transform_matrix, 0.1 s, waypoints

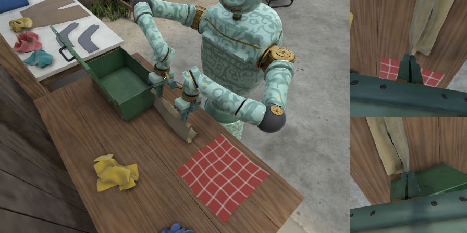R 492 -68 167, 20 0 -98, 98 0 20, 2. L 493 121 165, 20 1 -98, -98 -1 -20, 2. Base. Camera 826 496 863, -36 -47 -81, -78 62 -2
right matrix: -0.004 0.979 0.202 0.492 1.000 0.005 -0.003 -0.068 -0.004 0.202 -0.979 0.167; gripper: 0.002
left matrix: 0.008 -0.981 0.196 0.493 -1.000 -0.005 0.013 0.121 -0.011 -0.196 -0.981 0.165; gripper: 0.002
base: 0.000 0.000 0.000

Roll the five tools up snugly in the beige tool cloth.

right matrix: -0.004 0.979 0.203 0.491 1.000 0.005 -0.003 -0.068 -0.004 0.203 -0.979 0.169; gripper: 0.001
left matrix: 0.007 -0.983 0.181 0.492 -1.000 -0.005 0.015 0.120 -0.014 -0.181 -0.983 0.167; gripper: 0.001
base: 0.000 0.001 0.000
